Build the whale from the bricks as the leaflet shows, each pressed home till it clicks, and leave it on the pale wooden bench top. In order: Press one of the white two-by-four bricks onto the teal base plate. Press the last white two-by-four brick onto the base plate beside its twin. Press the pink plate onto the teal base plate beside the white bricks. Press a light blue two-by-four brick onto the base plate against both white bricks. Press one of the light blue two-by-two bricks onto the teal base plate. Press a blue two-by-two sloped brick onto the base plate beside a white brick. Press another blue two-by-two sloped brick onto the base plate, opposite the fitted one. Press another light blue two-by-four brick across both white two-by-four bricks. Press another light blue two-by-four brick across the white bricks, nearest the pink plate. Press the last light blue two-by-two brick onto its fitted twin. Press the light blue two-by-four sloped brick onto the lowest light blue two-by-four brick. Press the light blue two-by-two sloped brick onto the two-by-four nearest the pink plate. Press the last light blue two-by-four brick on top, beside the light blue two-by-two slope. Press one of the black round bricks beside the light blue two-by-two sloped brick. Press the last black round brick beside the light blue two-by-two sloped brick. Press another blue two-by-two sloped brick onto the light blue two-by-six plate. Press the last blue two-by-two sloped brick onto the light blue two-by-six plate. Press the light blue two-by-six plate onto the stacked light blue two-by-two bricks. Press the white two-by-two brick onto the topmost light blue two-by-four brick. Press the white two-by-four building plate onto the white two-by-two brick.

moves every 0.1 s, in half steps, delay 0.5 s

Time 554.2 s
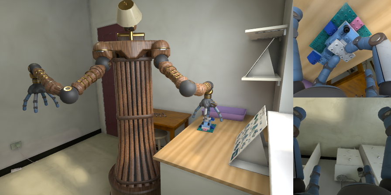C511 R298569549500600500526500404195t500390679i609500679m500609679r391500679e378540499 L625618590500600500448500414025t500522663i615500677m500478663r385500677e562538509

L502516501
L502516501
hold
hold
L502514501
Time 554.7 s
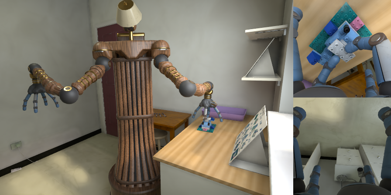C511 R298569549500600500526500404195t500390679i609500679m500609679r391500679e378540499 L625618590500600500448500414025t500522663i615500677m500478663r385500677e562538509

hold
Lt500491495m500514492
L502510501t500497498m500505497
L500504503t500501500m500500501
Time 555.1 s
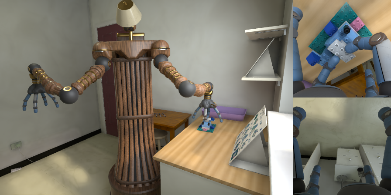C511 R298569549500600500526500404195t500390679i609500679m500609679r391500679e378540499 L625619590500600500448500414025t500522662i615500677m500477662r385500677e562539510

L500502503t500502500m500499500
L502500501t500502500m500498500
L500498500t500503500m500496500
L499496502t500506500i507500497m500493500r493500497
Li518500490m500494501r483500491
Lt500504501i520500488r480500488
Li518500488r481500487
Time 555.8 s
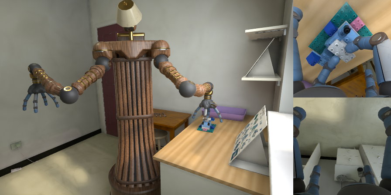C511 R298569548500600500526500404195t500390679i609500679m500609679r391500679e378540499 L625619590500600500448500414027t500524662i615500677m500477662r385500677e562539510

Li513500490r485500489
Li510500493r490500492
R500500503 Li507500495r494500495
Re510494500 L502502501i504500497e496488499
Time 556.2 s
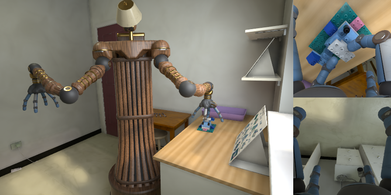C511 R298569549500600500526500404195t500390679i609500679m500609679r391500679e378540499 L625618590500600500448500414039t500530662i630500670m500471663r371500670e562538509

R500500503e513488502 Le494482501
Re516486504 Lr499500499e493480503
R502502501e516486504 Le492480504
Re518482506 Le492478504
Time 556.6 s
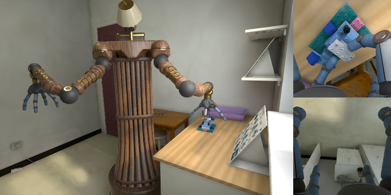C511 R298569549500600500526500404195t500390679i609500679m500609679r391500679e378540499 L625619590500600500448500414041t500530663i645500659m500470663r356500659e562538509

Re516482504 Le492478504
R500498503e515484506 Le492480504
Re514486505 L500500503e492482504
Re512486504 L500498503e493484503
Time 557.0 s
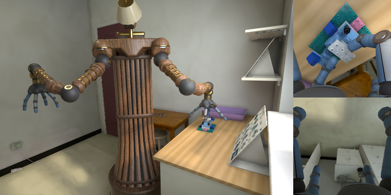C511 R298569549500600500526500404195t500390679i609500679m500609679r391500679e380536500 L625619590499600500448500414041t500530663i646500658m500470663r355500658e561534510

R500498503 L499498502e494490501
Le496494499
hold
hold
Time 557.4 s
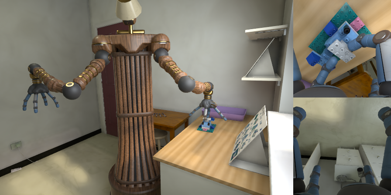C511 R298569549500600500526500404195t500390679i609500679m500609679r391500679e383533501 L625619590500600500448500414041t500530663i646500658m500470663r355500658e561530512

hold
L500498503
L500496503
L500484503
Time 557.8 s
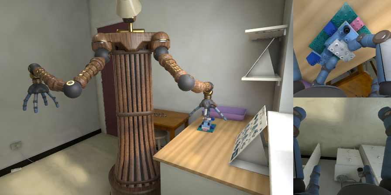C511 R298569549500600500526500404195t500390679i609500679m500609679r391500679e384531501 L625619590500600500448500414041t500530663i646500658m500470663r354500658e560529512

L500468503
L499452502
L499440502500498500500t500502500m500497500
L500430503t500506504m500491506
L500426503500500500500t500513513m500490511e506464485
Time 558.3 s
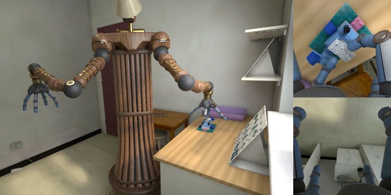C511 R298569549500600500526500404195t500390679i609500679m500609679r391500679e384531501 L625617590500600500448500414041t500530663i646500658m500470663r354500658e561528512

L499426502t500517515m500485514e508462486
L499428502m500487510e507466487
L496434502t500508505e504468488
L489442505t500505502m500496502
